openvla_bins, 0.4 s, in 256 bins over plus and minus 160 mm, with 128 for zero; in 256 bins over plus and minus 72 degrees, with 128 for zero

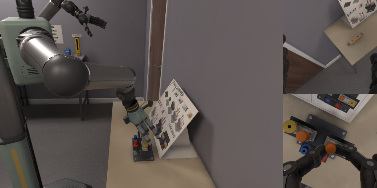R 9 177 870, 31 79 53, 58 29 -77, 7, tips 0 -12 143, 23 78 145, 0 13 145, -23 78 144. L -302 -445 1282, 78 62 6, -48 66 -58, 126, tips 0 76 145, 23 -74 147, 0 -74 147, -23 -74 147. Camera 657, 3 -91 -41

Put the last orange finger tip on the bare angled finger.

129 121 126 128 128 128 0 128 134 123 128 128 128 128 121 118 128 127 129 129 128 128 128 128 128 255 128 128 128 128 128 128 128 128 128 128 128 128
